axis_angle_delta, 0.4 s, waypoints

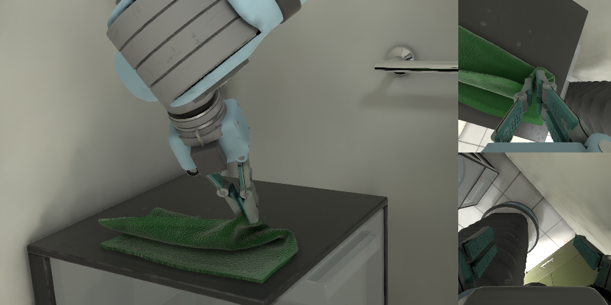R 266 -212 769, 0 0 -100, 0 -100 0, 120. L 344 356 948, 34 -37 -87, -37 -90 24, 4. Camera -443 526 1227, 95 -19 -25, -21 -98 -6

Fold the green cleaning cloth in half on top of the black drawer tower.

right position: 0.0 0.0 0.0; rotation: -0.75 -0.65 0.09 0.1
left position: -3.8 0.6 -0.2; rotation: -0.53 -0.55 0.64 9.4; gripper: 0.0
